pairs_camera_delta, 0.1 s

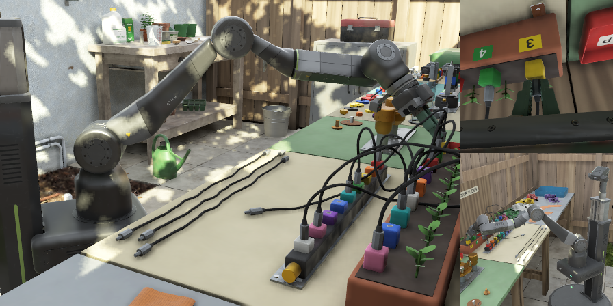R 484 -45 1195, 54 81 -22, 63 -21 75, 12. Base. Camera 405, 1 -96 -28

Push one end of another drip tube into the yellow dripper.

position x=-1 y=-2 z=+0 rotation rx=+0.0 ry=+0.0 rz=+0.1 grip=+12 | base forward=+0 left=+0 turn_left=+0.0
